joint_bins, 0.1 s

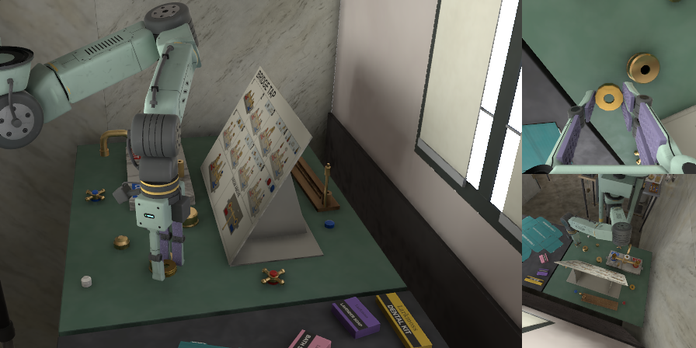R joints -26 107 91 134 -102 -77 -74, 485 -229 819, 0 0 -100, 53 85 0, 39. Torso joints 613. Base. Camera 427 -1116 1456, 22 86 -46, 97 -24 2

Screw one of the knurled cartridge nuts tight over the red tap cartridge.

112 132 120 134 121 127 109 66 128 128 128 128
